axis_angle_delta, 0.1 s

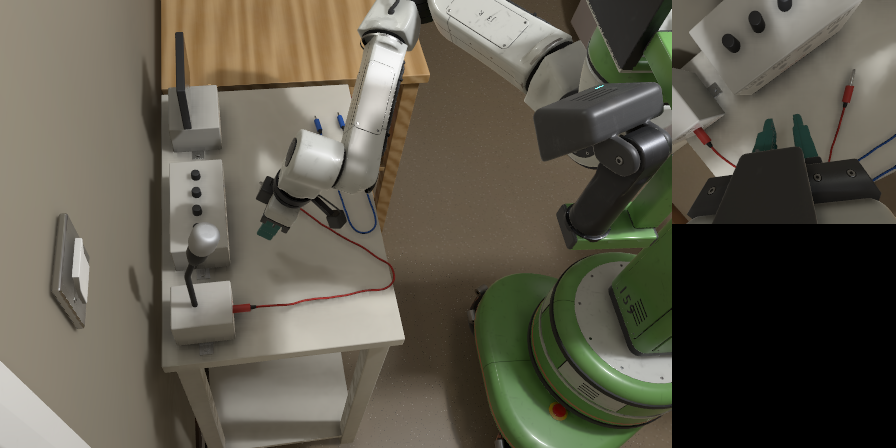R 793 -64 80, 30 -10 -95, -35 -94 -1, 26. Base. Camera 792 548 1024, -10 -54 -84, -99 8 7

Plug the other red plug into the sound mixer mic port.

position: -1.6 -6.2 -0.6; rotation: -0.04 0.03 -1.00 10.7
base: 0.0 0.0 0.0
